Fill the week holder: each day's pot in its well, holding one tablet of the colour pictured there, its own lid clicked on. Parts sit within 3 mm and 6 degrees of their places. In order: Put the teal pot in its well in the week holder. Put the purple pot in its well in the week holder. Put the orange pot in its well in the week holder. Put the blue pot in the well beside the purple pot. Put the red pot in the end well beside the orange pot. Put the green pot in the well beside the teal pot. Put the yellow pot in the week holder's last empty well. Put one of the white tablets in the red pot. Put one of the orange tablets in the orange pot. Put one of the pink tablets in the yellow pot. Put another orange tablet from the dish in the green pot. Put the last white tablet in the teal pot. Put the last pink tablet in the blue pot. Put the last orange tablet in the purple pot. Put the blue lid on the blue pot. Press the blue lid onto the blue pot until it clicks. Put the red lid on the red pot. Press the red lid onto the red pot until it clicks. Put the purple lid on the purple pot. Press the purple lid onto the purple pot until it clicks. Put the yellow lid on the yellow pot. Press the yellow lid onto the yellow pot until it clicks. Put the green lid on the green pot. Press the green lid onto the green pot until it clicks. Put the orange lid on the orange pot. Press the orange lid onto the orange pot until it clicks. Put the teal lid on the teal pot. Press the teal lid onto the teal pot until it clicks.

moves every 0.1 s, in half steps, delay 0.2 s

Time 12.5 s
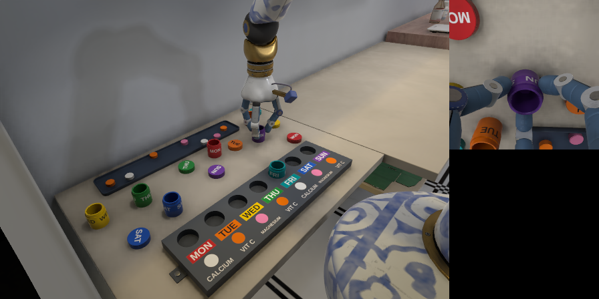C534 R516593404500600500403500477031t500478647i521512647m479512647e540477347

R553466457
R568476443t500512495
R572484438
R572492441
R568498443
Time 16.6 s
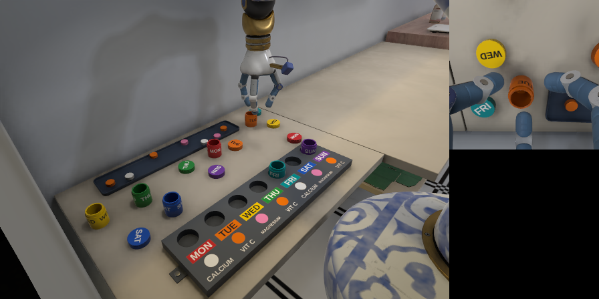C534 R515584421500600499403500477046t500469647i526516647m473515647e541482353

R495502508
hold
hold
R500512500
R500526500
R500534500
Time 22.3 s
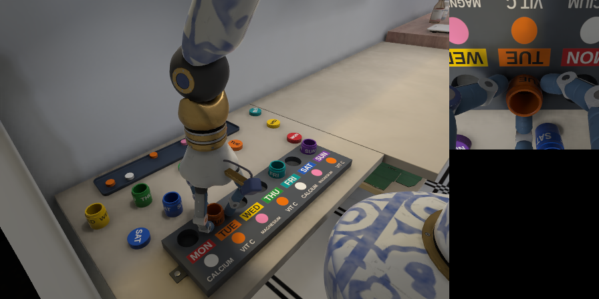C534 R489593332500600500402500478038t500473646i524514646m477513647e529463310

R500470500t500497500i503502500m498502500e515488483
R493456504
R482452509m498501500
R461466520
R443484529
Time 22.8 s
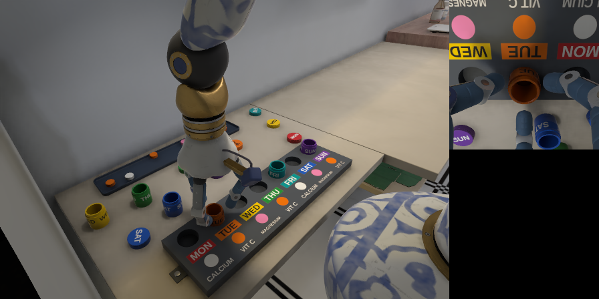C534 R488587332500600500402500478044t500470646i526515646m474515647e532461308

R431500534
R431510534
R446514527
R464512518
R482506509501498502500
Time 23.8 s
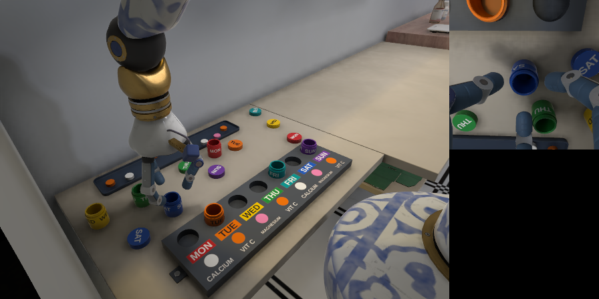C534 R468585342500600500403500477046t500469646i527516646m473515647e522469312

R500534500
R500534500t500502500i498499500m503498500
R500526500t500504500i496498500m505497500
R501514502t500504500
R501506502t500504500i496498500m505497500
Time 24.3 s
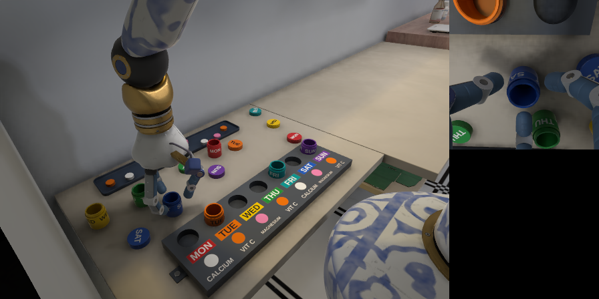C534 R468593341500600500403500477044t500470646i526515646m475515647e518472314

Rt500504500i496497500m505497500
Rt500504500i496497500m505497500
Rt500504500i496497500m505497500
R502496499t500502499i496498498m504498498
R506480501t500507497i490495495m510494494
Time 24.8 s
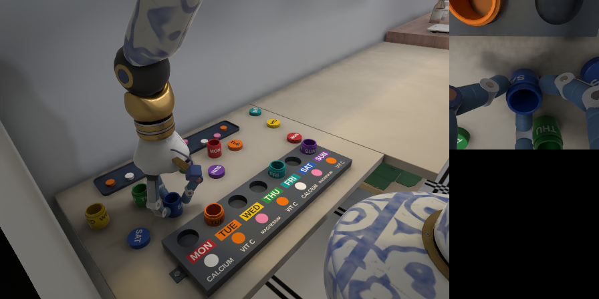C534 R468594342500600500403500477032t500475647i522512647m481511647e518473314

R513460506t500512495i484491492m516491491
R537444517t500513494i484491492m516490491
R561440530m515491492
R583452538t500512495
R596468544
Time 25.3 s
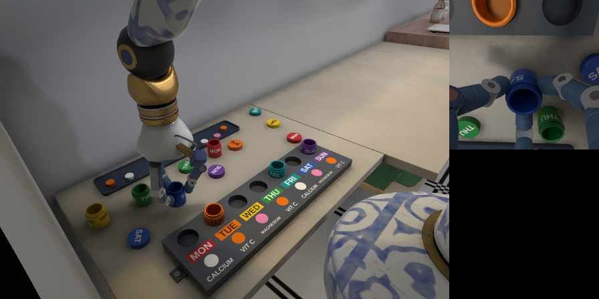C534 R474585344500600500403500477029t500477646i520511646m482510646e527465313

R600484546
R601494548
R601498548
R602498547
R602500547
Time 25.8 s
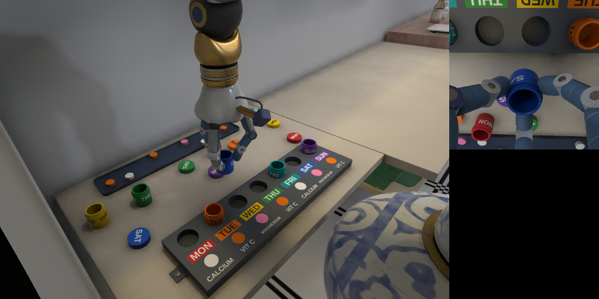C534 R496579355499600500403499477029t500477646i520511646m482510646e540459316

R601502545
R594512545e521500518
R585522541
R560532528
R537536517
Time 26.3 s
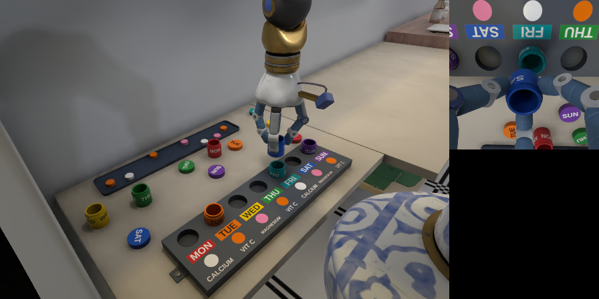C534 R523580368499600500403499477029t500477646i520511646m482510646e550456320

R514524508
hold
hold
hold
R498506501
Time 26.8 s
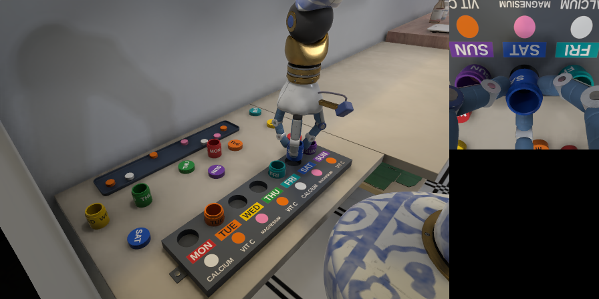C534 R532586372500600500403500477029t500477646i520511646m482510646e550459326

R499514503
R499518503
R500518500
R500518500
R500518500t500509497i488494495m511492495
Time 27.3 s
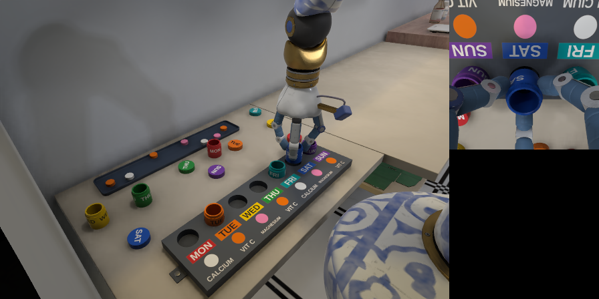C534 R532589372500600500403500477029t500477646i520511646m482510646e548460328

R500514500t500503499i496498498m504497498
R500508500t500499500i501500500m500501500
Ri501501500m499501500
Rt500498500i501501500m499501500
Rt500498500i502501500m498501500
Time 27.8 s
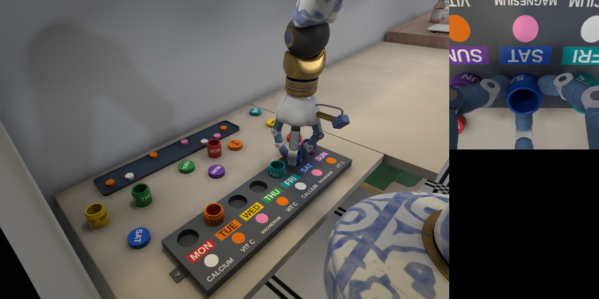C534 R532593372500600500403500477031t500476646i521512646m481511646e547462330

Rt500497500i502501500m498501500
Rt500499500m497501500
R500498500t500499500m496502500
R500482500t500499500i501501500
R500466500t500498500i502502500m496502500
R494456501t500497500i503502500
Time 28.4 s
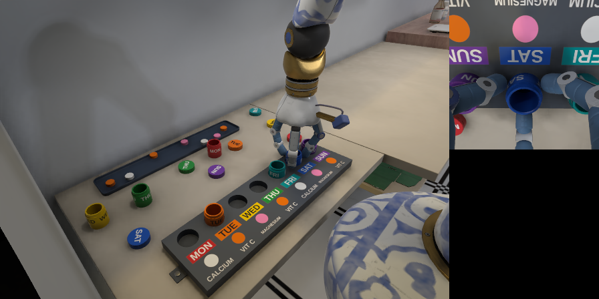C534 R532592372500600500403500477039t500472646i524514646m477513647e547462330

R484460505m498501500
R457474515
R432488526
R414496533
R406498535
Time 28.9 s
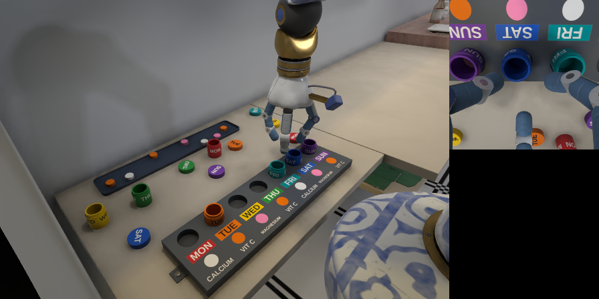C534 R525584374500600500403500477045t500469646i527516646m474515647e549459325

R404500534500500500500
R402502536
R406504535
R411506532e448542519
R433508525e458536512
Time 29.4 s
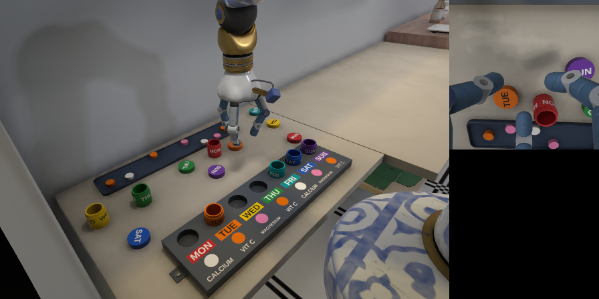C534 R500584384501600500403501477046t500469646i527516646m474515647e536467331

R454508517
R478506509
R492502503
hold
hold
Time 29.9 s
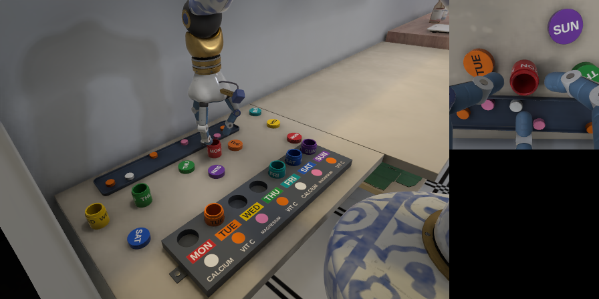C534 R487586388500600500403500478046t500469646i527516646m474515647e526476335

hold
R500512500
R501526502
R501534502
R502534499t500502500i498499500m503499500
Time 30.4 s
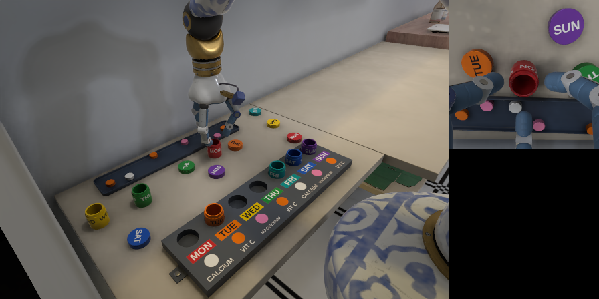C534 R487587388500600500403500478046t500469646i527516646m474515647e526476335

R502526499t500504500i496498500m505497500
R500514500t500504500
R500506500t500504500i496498500m504497500
Rt500504500i496498500m505497500
Rt500504500i496497500
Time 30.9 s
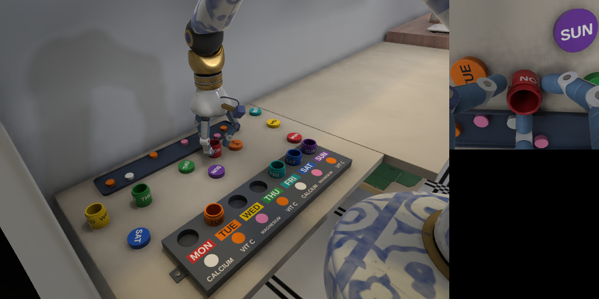C534 R487594388500600500403500478037t500473646i524514646m478513647e524480337

Rt500504500i496497500m502499500
R500496500t500503499i496497498m505497498
R501482497t500507497i490494495m511494494
R499462491t500509496i488493494m513493493
R496446467i489494495m512494494
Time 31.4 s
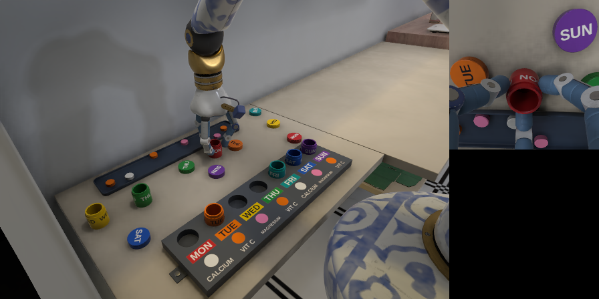C534 R487592388500600500403500478031t500476647i521512646m481511647e525479337

R491442440m511494495
R487458416t500509496i488493494
R485482401t500510496i486492494m513492494
R484496395t500512495i485491493m514491493
R484498395i485491492m515491493
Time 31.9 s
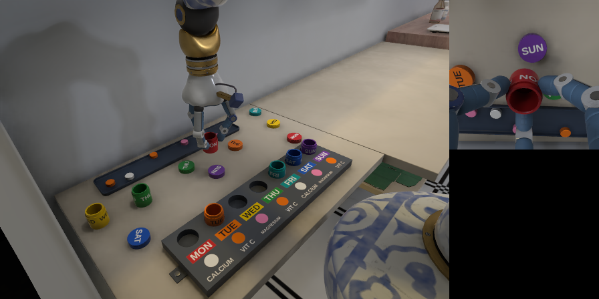C534 R485582374500600501403500478030t500476646i520512646m482511646e528470327

R485498396
R486500395m515492493
R484500395
R484502395
R484506399
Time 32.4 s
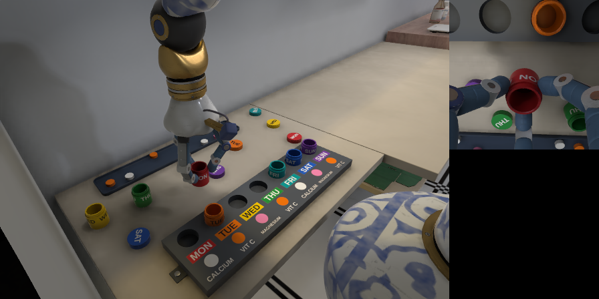C534 R481581343500600501403500478029t500476646i520512646m482510646e530462311

R487510407
R489520434
R494528461
R497520483
hold
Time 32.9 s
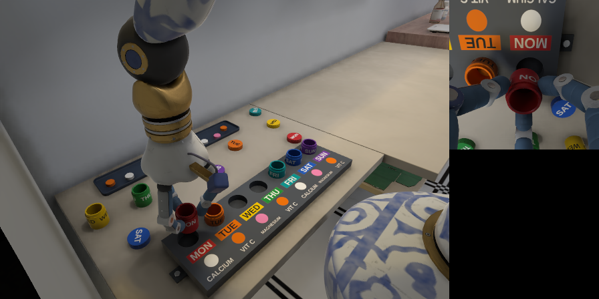C534 R478586322500600501403501477029t500476646i520512646m482510646e528462303

hold
hold
R499506503
R499512503e489506497
R499516503e488508496
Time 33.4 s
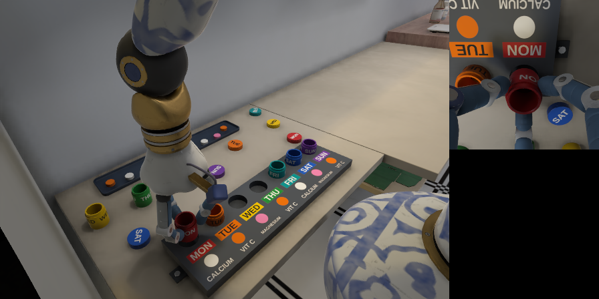C534 R478587322500600500403500477029t500476646i520512646m482510646e528463303

R500516500
R501518502
R501518502t500509496i489493495m511494495
R500514500t500503499i496497499m504498499
R500510500t500499500i501500500m499500500
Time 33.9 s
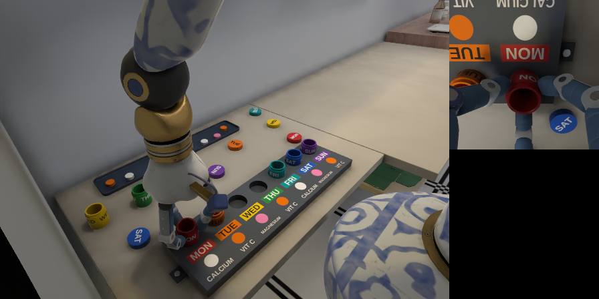C534 R478592322500600500403500477029t500476646i520512646m482510646e524465303

Rt500499500i501501500m499501500
Rt500498500i501501500m499501500
Rt500498500i501501500m498501500
Rt500497500i502501500m497501500
Rt500498500m498501500
R500496500t500499500m497502500
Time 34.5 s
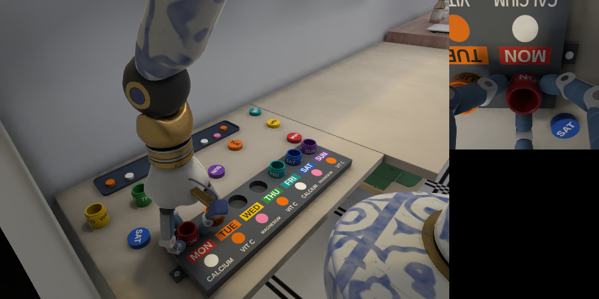C534 R478593322500600500403500477036t500473646i523513646m479512646e523466303

R498478501m497502500
R494460506t500498500i502501500m496503500
R475448528i503501500
R452448551t500498500
R436464568
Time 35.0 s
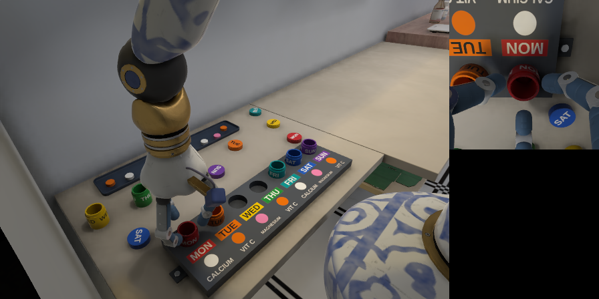C534 R475586325500600500403500477043t500470646i525515646m474515647e527463303

R427482576
R426502577
R430516572
R446522557
R463524539
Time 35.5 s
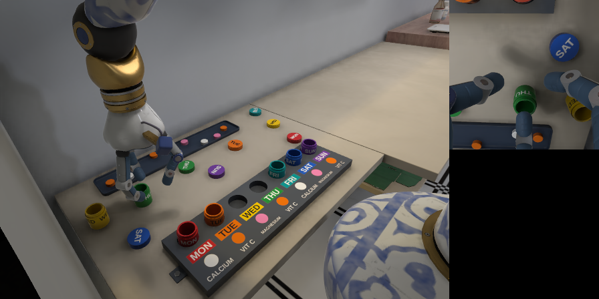C534 R458582342501600499403501477045t500469646i527515646m473515647e519471310

R481516519
hold
hold
hold
R501512502
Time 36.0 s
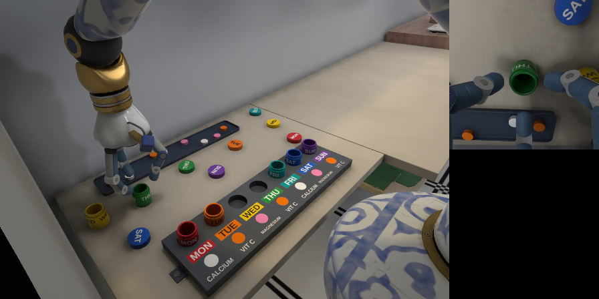C534 R451585349500600500403500478045t500469646i527515646m473515647e512479316

R501526502
R500534500
R500534500t500502500i498499500m502499500
R502526499t500504500i496498500m504498500
R500514500t500504500i496498500
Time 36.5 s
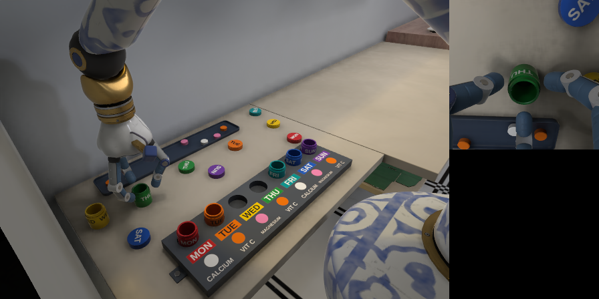C534 R452592349500600500403500478045t500470646i527515646m474515647e510482317

R500504500t500504500i496498500m504497500
Rt500504500i496498500m504497500
Rt500504500i496498500m504497500
Rt500504500i496498500m504498500
R503498501t500501500i499499500m502499500
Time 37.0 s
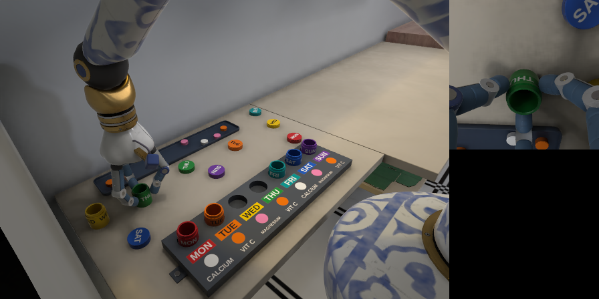C534 R451594349500600500403500478033t500476646i521512647m479512647e509483317

R507486500t500505498i493496497m508496497
R519472500t500510496i487492493m514492493
R546464502t500513494i483491491m517490491e532458487
R576466504
R593476505m515491492
R599486504
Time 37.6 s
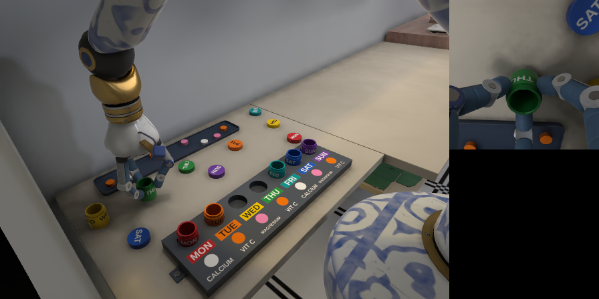C534 R456589349500600500403500478029t500477646i520511646m481511646e513478316

R601492503
R604496503
R602500505
R602502505
R599504504
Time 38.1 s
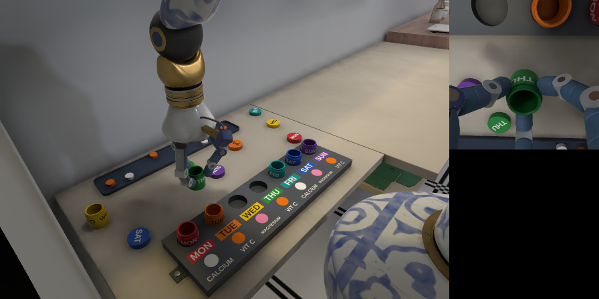C534 R485585351499600500403499477028t500478646i520511646m481511646e531463315

R594504503
R573502504
R550502501
R526502500
hold
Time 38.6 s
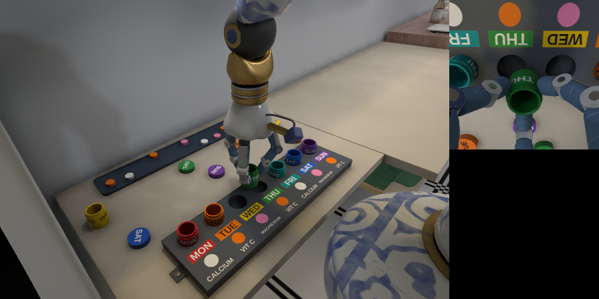C534 R508586352499600500403500477028t500478646i519511646m481511646e542458316

hold
hold
R499506503
R500514504
R501518502
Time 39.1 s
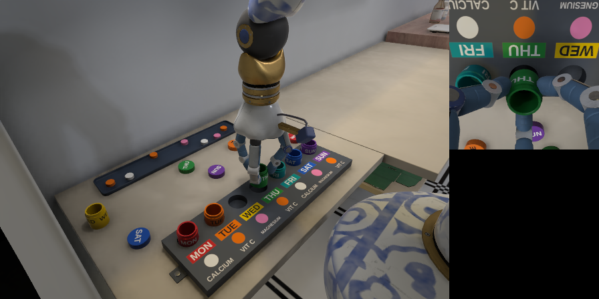C534 R510586352500600500403500477028t500478646i519511646m481511646e542458316

R500516500
R500516500
R500518500t500509497i488493495m512493494
R500514500t500503499i496498498m504497498
R500508500t500499500i501500500m499500500
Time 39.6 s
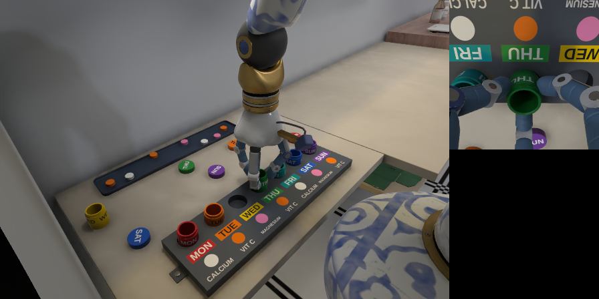C534 R510591352500600500403500477028t500478646i520511646m481511646e539460319

R500504500t500499500i501501500m499501500
Rt500498500i501501500m499501500
Rt500498500i502501500m498501500
Rt500496500i503502500m497502500
Rt500498500
Rt500498500m497502500
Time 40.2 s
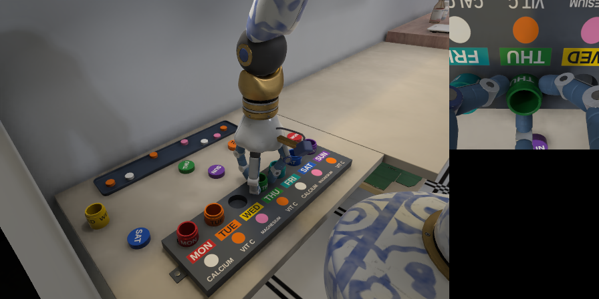C534 R510593352500600500403500477035t500474646i522513646m478513647e538461320

R500496500m498501500
R500478500t500499500
R499462498t500497500i502501500m498501500
R489456497
R473460495i502501500
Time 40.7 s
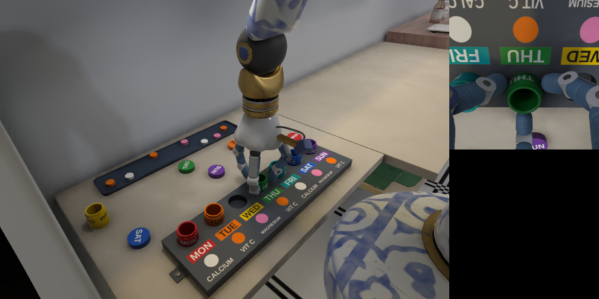C534 R510590352500600500403500477041t500472646i524514646m475514647e541459317

R443476488
R414490483
R396498480500496500500e445524492
R390500479499492503500e443528491
R389500477499488503500e445530495
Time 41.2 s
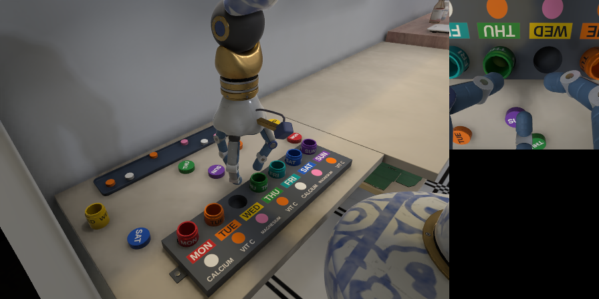C534 R496583349501600500403501477045t500469646i526515646m474515647e536460314

R392500478499482503500
R392500478499476503500
R392500478499472503500
R389500477499470503500
R390500479499470506500
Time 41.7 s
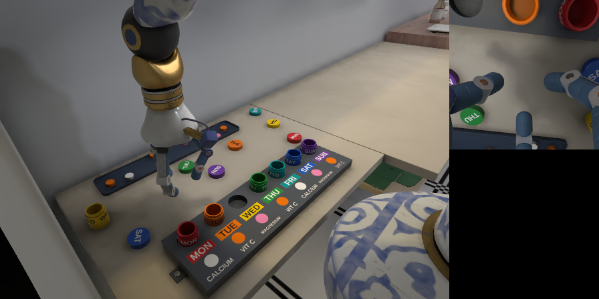C534 R467583343500600499407500462045t500469646i526515646m474515647e521470313

R393504480499474506500
R398508481499478503500
R419510484499484503500
R446510489499490503500
R473506495499494503500
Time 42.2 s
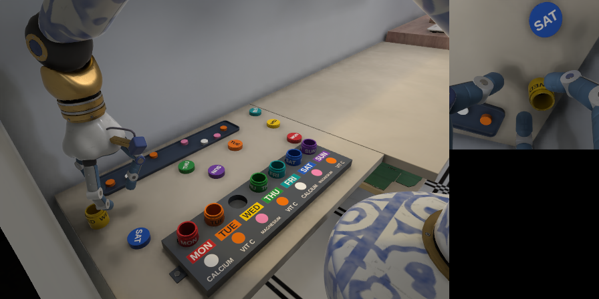C534 R441584338499600498418498443045t500469646i526515646m474515647e509482314

R492504498
hold
hold
R501512502
R501526502
